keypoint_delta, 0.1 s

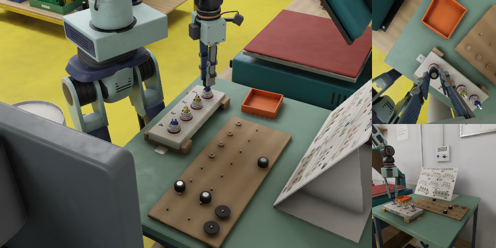R 54 665 1097, 1 100 0, 39 0 -92, 25. Base. Camera 771, -1 61 79, 100 1 0

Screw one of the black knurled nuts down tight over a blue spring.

R500500500520500499476500502 B500500500
